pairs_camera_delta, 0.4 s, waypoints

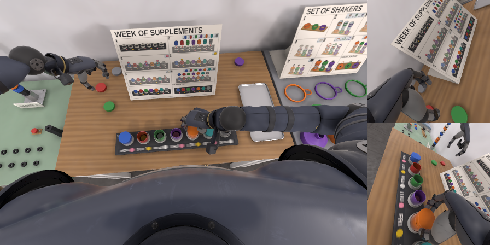R 39 29 632, 0 36 93, -89 -42 16, 43, tips 15 17 124, 24 75 125, 6 76 125, -10 43 56, -22 42 51. L -345 -167 625, 0 36 93, -57 77 -30, 58, tips 15 -10 124, 24 -83 126, 6 -83 125, -10 -40 66, -21 -39 60. Base. Head -6 69. Camera 674, 0 -36 -93

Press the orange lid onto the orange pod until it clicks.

R: position x=+0 y=+7 z=+14 grip=-15 thumb thumb_x=+3 thumb_y=+35 thumb_z=-11 index index_x=-2 index_y=-18 index_z=-4 middle middle_x=+0 middle_y=-19 middle_z=-6 ring ring_x=+0 ring_y=+0 ring_z=+0 little little_x=+0 little_y=+0 little_z=+0 | L: position x=+0 y=+0 z=+0 grip=-1 thumb thumb_x=+0 thumb_y=+0 thumb_z=+0 index index_x=+0 index_y=+0 index_z=+0 middle middle_x=+0 middle_y=+0 middle_z=+0 ring ring_x=+0 ring_y=+0 ring_z=+0 little little_x=+1 little_y=+0 little_z=-1 | base forward=+0 left=+0 turn_left=+0.0 | head pan=+0.0 tilt=-0.1
